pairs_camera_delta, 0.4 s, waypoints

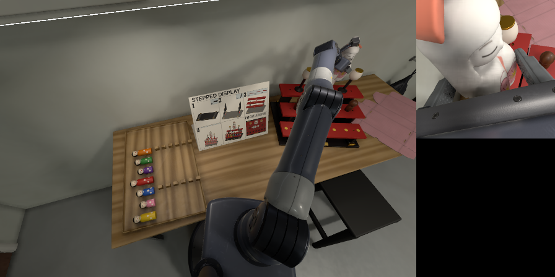R 637 -351 813, 76 -4 64, 46 73 -50, 83. Base. Head 6 57. Camera 825, 0 -54 -84

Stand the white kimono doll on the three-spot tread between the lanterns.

position x=-1 y=+6 z=+11 rotation rx=+0.2 ry=-0.1 rz=-0.1 grip=-10
